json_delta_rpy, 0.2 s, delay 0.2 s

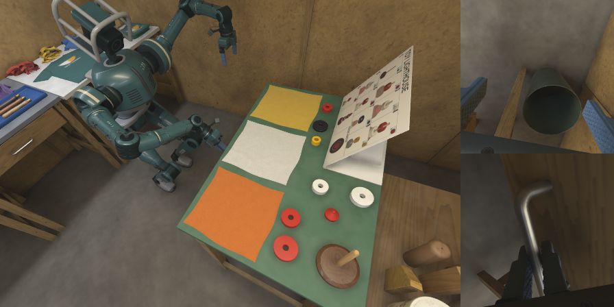R 587 -48 694, 71 -1 -70, 70 0 71, 12. L 404 395 903, 0 0 -100, 0 100 0, 110. Base. Camera 983 -551 1506, -37 49 -79, 88 46 -13

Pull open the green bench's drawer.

{"right": {"position": {"x": -15.6, "y": 0.1, "z": 0.0}, "grip": 0.00}}
